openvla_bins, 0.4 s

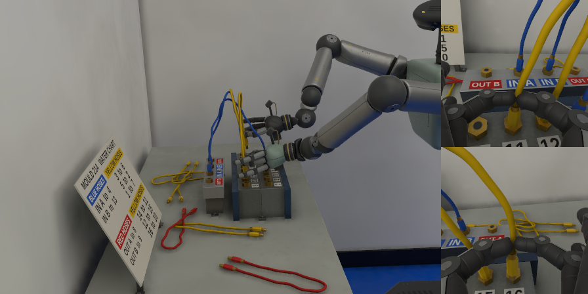R 87 -53 1968, -97 23 10, 3 -30 95, 0, tips 0 -11 129, 23 78 145, 0 7 133, -23 78 145. L 72 46 1760, -95 19 25, 18 -31 93, 0, tips 0 11 130, 23 -79 144, 0 -6 130, -23 -79 144. Base. Camera 726, -5 -95 -30

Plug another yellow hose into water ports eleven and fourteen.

128 128 128 128 128 128 0 128 128 128 128 128 128 128 128 128 128 128 128 138 123 124 127 129 126 30 128 143 135 128 115 119 128 106 140 128 113 118 128 128 128
